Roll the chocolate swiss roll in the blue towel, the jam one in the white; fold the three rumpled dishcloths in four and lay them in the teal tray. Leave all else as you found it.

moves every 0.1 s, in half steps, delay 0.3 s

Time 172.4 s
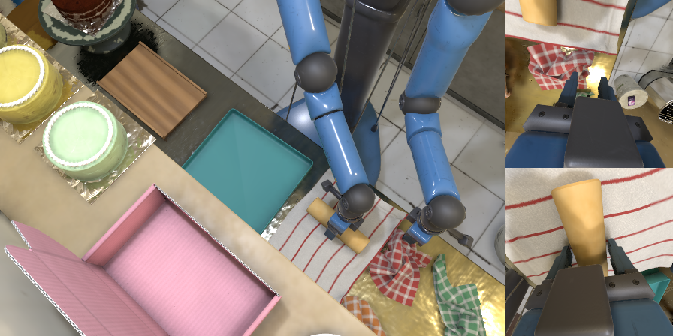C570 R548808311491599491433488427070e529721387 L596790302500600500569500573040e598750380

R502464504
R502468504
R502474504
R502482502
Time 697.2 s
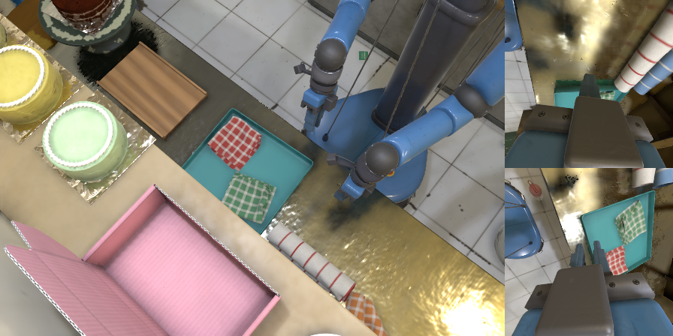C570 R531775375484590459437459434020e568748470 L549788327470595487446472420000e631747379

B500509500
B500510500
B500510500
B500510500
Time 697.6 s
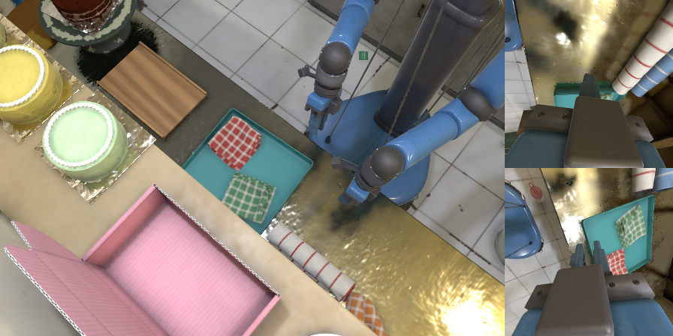C570 R533775373485590459437459434020e571748467 L551788325470595487446472420000e634747377

B500510500
B500511499
B500511499
B500510500
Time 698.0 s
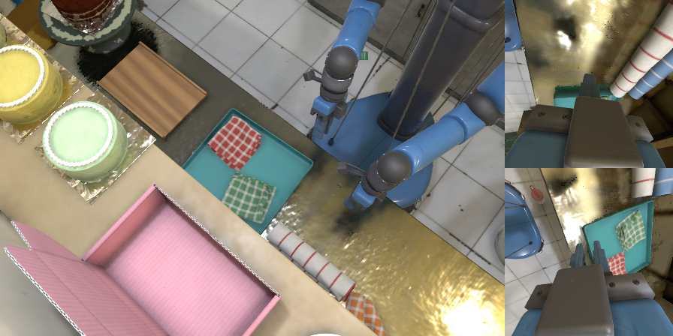C570 R537775370484590459437459434020e574748464 L555788322470595487446472420000e637747374

B500510501
B500510500
B500509500
B500508500
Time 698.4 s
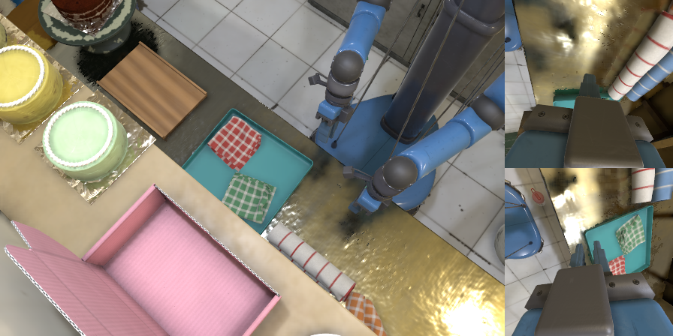C570 R540775367484590459437459434020e578748461 L558788319470595487446472420000e640747370

B500508500
B500507499
B500506500
B500506500
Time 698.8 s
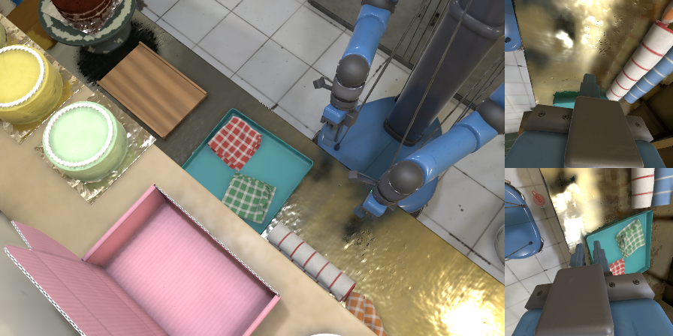C570 R543775364484590459437459434020e580748458 L561788316470595487446472420000e643747368

B500505500
B500504500
hold
B500501500
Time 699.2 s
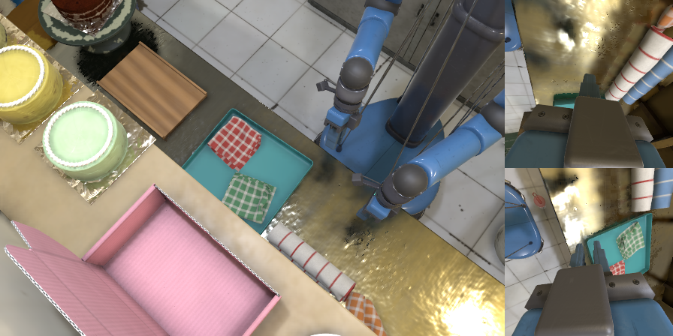C570 R545775362484590459437459434020e583748456 L562788314470595487446472421000e645747366

hold
B500501500
hold
B500502500
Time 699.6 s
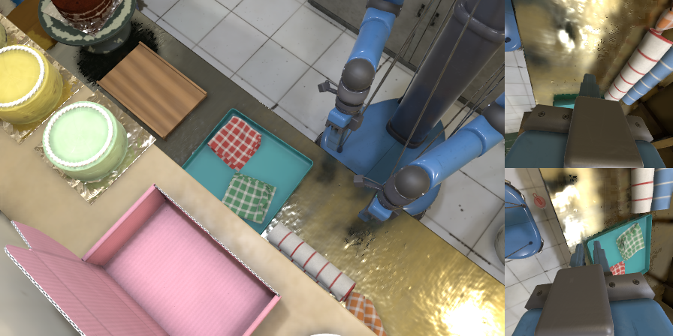C570 R546775361484590459437459434020e583748456 L563788313470595487446472420000e646747365

B500503500
B500503500
B500503500
B500504500
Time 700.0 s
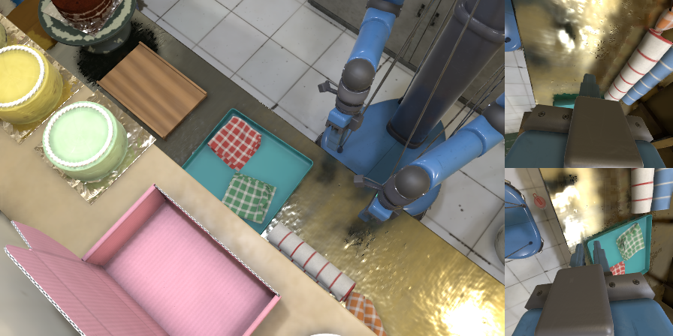C570 R546775361484590459437459434020e584748455 L563788313470595487446472421000e646747365

B500505500
B500505500
B500505500
B500505500
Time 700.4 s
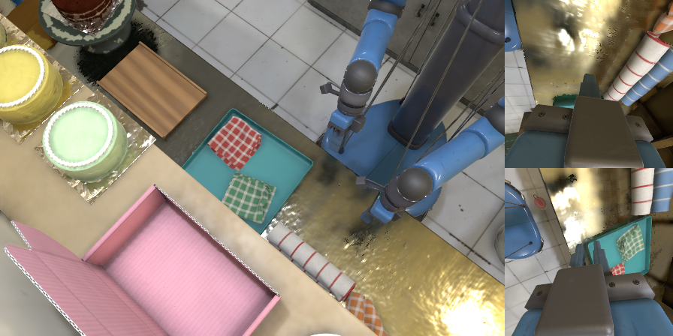C570 R547775360484590459437459434020e585748454 L565788312470595487446472421000e647747363

B500505500
B500505500
B500505500
B500505500
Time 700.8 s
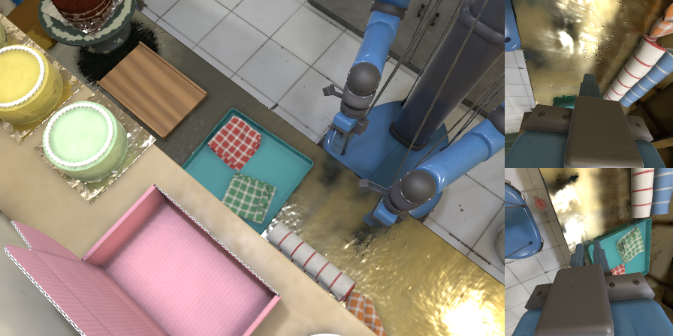C570 R549775358484590459437459434020e586748453 L566788310470595487446472420000e649747362

B500504500
B500504500
B500503500
B500503499
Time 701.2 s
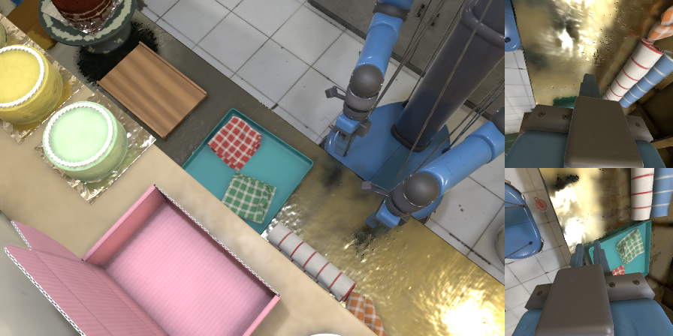C570 R550775357484590459437459434020e588748451 L568788309470595487446472421000e651747360

B500502500
B500499500
hold
hold
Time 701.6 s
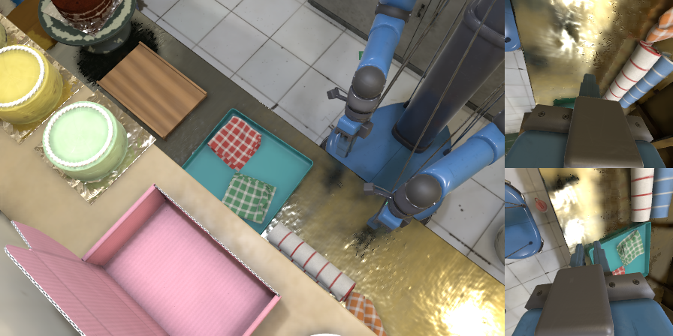C570 R551775356484590459436459434020e589748450 L569788308470595487446472421000e652747359

hold
hold
hold
hold
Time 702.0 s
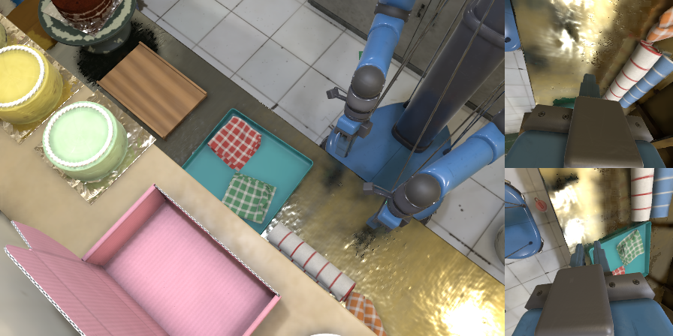C570 R551775356484590459436459434020e589748450 L568788308470595487446472421000e651747359

hold
hold
hold
hold
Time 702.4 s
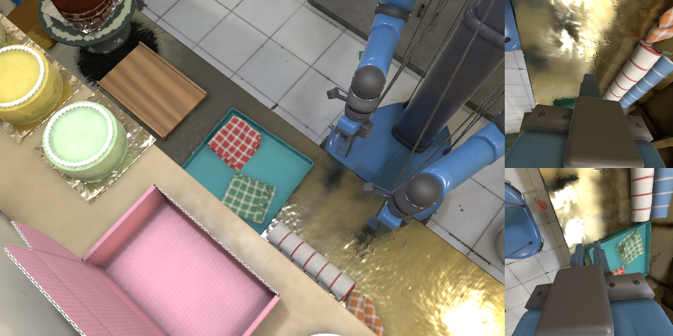C570 R551775356484590459437459434020e589748450 L569788308470595487446472421000e651747359

hold
hold
hold
hold
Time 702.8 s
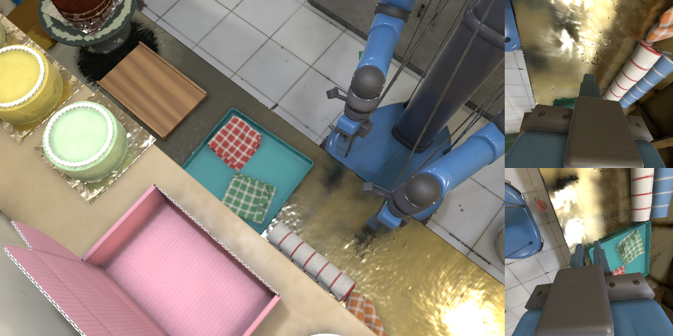C570 R551775356484590459436459434020e589748450 L569788308470595487446472421000e651747359

L502496496496506498510
L506490490494514496508
L508488482490520496500
L510486478488524494507
L510486476488528492500
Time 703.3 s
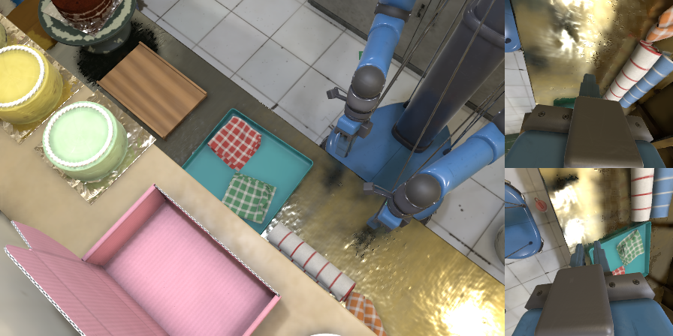C570 R551775356484590459436459434020e589748450 L569788308470595487444472422000e651747359

L508488474486528492507
L506492474486526494500
L506492472488526494504
L506492470488528492500
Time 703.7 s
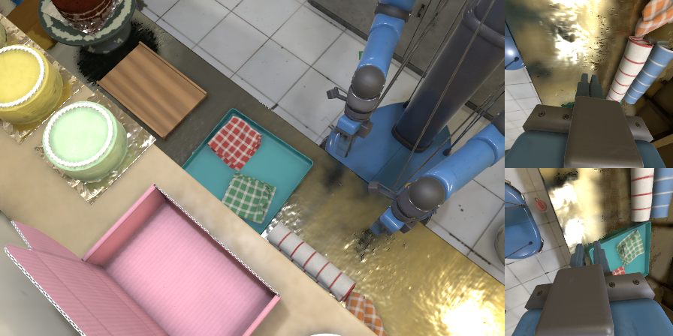C570 R551775356484590459436459434020e589748450 L571785303472595485430469436006e650747358

L506494472486528492503
L506496472486526494500
L506496470486526494504
L504496468486528494500
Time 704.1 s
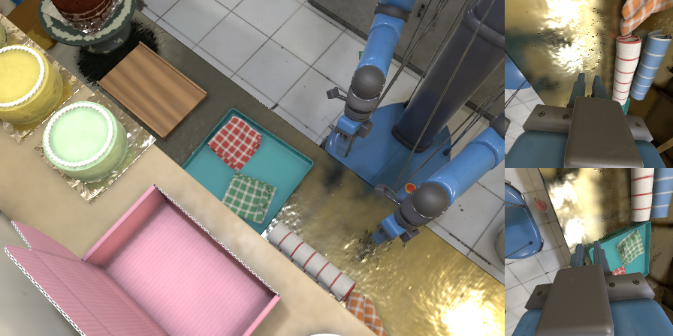C570 R551775356484590459436459434020e589748450 L572783297473594481417467455017e649747356

L504498470488528492504
L504498468488526492500
L504498468486526494504
L502500468486526494500
